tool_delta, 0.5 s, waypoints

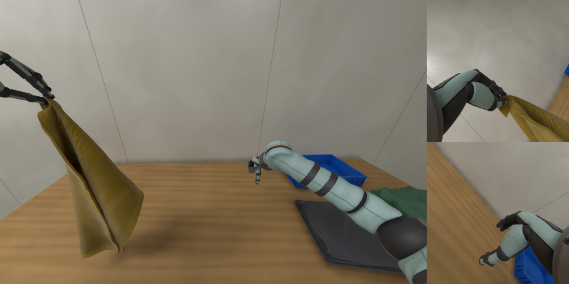R 171 377 486, -1 99 14, -10 -14 98, 68, tips 13 -1 105, 17 80 105, 4 80 105. L -336 36 295, 31 73 61, -33 68 -65, 0, tips 12 -30 105, 19 -42 105, 4 -42 106. Base. Head 0 18. Camera 607, 0 42 91, 100 0 0

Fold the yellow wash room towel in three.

R500500500500500500499t500500500i500500500m500500500 L500500499t504469485i496521488m500512493 B500500500
